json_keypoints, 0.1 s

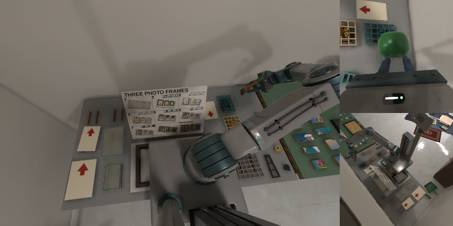R 476 -399 104, 23 52 -82, 96 0 27, 35. Base. Head -6 62. Camera -13 143 797, 47 -5 -88, -10 -99 0
{"arm": {"points": [448.3, -461.2, 203.0, 449.6, -399.0, 96.8, 502.2, -399.3, 111.3]}, "base": [0.0, 0.0, 0.000], "head": [-0.103, 1.083]}

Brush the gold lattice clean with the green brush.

{"arm": {"points": [419.2, -440.9, 214.5, 422.0, -379.3, 109.2, 465.5, -379.5, 119.7]}}
